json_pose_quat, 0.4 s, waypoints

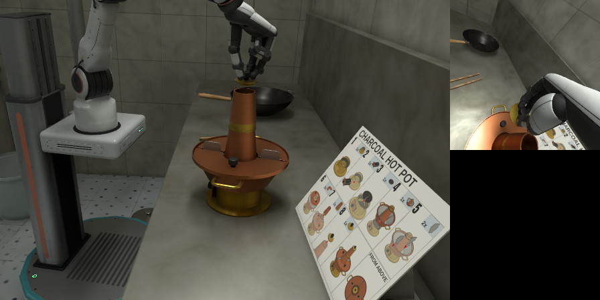R 628 -178 369, 0 0 -100, 70 71 1, 13, tips 21 49 177, 34 84 178, 9 83 178, -14 61 80, -31 59 72. Base. Camera 722 -1215 593, -13 90 -41, 99 16 4
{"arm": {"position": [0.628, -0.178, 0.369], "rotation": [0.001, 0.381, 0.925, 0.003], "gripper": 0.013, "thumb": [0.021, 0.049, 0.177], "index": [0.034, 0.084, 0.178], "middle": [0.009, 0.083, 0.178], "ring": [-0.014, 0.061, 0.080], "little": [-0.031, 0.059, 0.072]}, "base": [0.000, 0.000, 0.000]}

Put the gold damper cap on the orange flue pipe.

{"arm": {"position": [0.632, -0.254, 0.399], "rotation": [0.002, 0.428, 0.904, 0.002], "gripper": 0.000, "thumb": [0.023, 0.066, 0.172], "index": [0.032, 0.074, 0.175], "middle": [0.008, 0.076, 0.175], "ring": [-0.014, 0.061, 0.079], "little": [-0.030, 0.059, 0.073]}}
